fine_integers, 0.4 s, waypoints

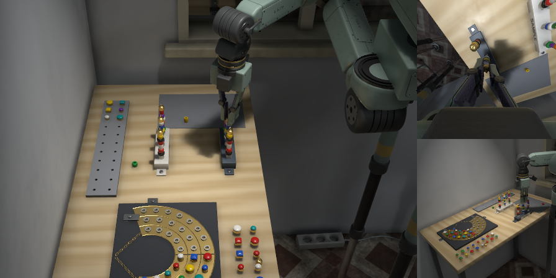R 552 -85 922, 0 0 -100, 88 -47 0, 11. Camera 652 953 1731, -4 -76 -65, -100 3 2
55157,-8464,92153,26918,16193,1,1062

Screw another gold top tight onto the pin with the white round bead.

55170,-8442,92255,25404,18483,4,2180
